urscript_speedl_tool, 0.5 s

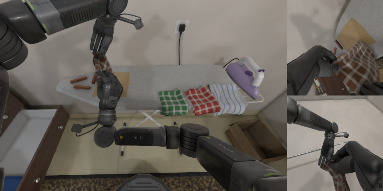R -159 309 368, -44 -14 89, 63 -76 19, 0, tips 14 38 125, 22 51 126, 4 49 126, -13 47 122, -27 49 109. L -180 295 469, -44 80 -41, 16 -38 -91, 0, tips 16 -49 122, 21 -63 125, 4 -64 124, -12 -60 122, -27 -63 109. Base. Head 0 49. Camera 1439, 0 76 65, 100 0 0

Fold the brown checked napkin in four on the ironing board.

speedl(in_tool([-0.075, 0.023, -0.036, 0.00, 0.00, 0.00]), a=5) # right
rq_move(255) # right
set_thumb([0.000, 0.000, 0.000]) # right
set_index([0.000, 0.000, 0.000]) # right
set_middle([0.000, 0.000, 0.000]) # right
set_ring([0.000, 0.000, 0.000]) # right
set_little([0.000, 0.000, 0.000]) # right
speedl(in_tool([0.085, -0.005, -0.006, 0.00, 0.06, 0.02]), a=5) # left
rq_move(254) # left
set_thumb([0.000, 0.000, 0.000]) # left
set_index([0.000, 0.000, 0.000]) # left
set_middle([0.000, 0.000, 0.000]) # left
set_ring([0.000, 0.000, 0.000]) # left
set_little([0.000, 0.000, 0.000]) # left
set_base([0.000, 0.000, 0.000])
set_head([0.00, 0.00])
